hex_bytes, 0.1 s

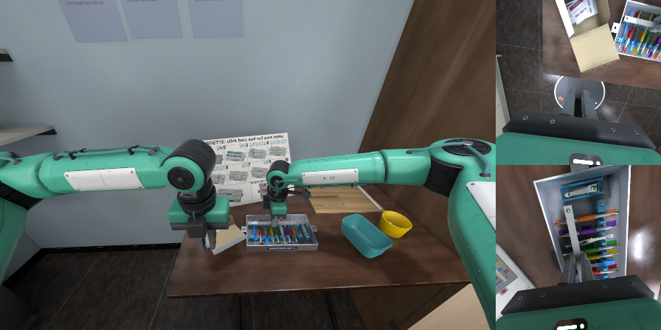R 96 488 423, 0 100 0, 2 0 -100, 11. L -93 348 239, 1 100 0, 100 -1 1, 13. Base. Camera 1299, 0 50 86, 100 0 0

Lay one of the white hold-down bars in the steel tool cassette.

80080181D800800800FFF800800800800800800E0A800800800
